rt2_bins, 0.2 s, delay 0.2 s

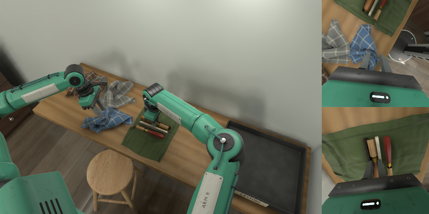R 631 83 41, 1 -1 -100, -100 -2 0, 15. L 528 299 122, 1 -35 -94, -94 -33 11, 31. Base. Camera 133 -191 927, 53 26 -80, 44 -90 0

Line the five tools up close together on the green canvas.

0 128 129 126 128 128 128 231 128 128 128 128 128 128 183 128 128 128
